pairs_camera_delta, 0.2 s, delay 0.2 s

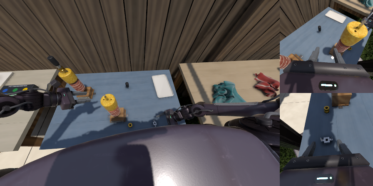R 142 211 678, -70 44 56, -13 -85 51, 74. L -310 22 538, 58 -4 82, 61 68 -40, 47. Base. Camera 741, 0 -51 -86

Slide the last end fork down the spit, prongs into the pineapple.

R: position x=-26 y=+17 z=+25 rotation rx=+0.0 ry=-0.7 rz=-1.3 grip=-7 | L: position x=+0 y=+0 z=+0 rotation rx=+0.1 ry=+0.0 rz=+0.0 | base forward=+0 left=+0 turn_left=+0.0
